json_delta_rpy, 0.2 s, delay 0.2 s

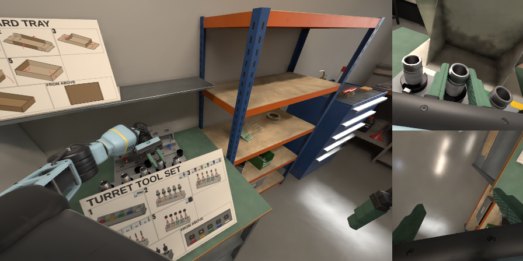R 320 -279 303, 0 1 -100, 17 99 1, 110. L 443 316 137, -49 -83 -27, -86 51 -1, 29. Base. Camera 116 30 604, 76 28 -58, 34 -94 0

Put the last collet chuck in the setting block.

{"left": {"position": {"x": -0.2, "y": 0.0, "z": -4.7}, "grip": 0.00}}
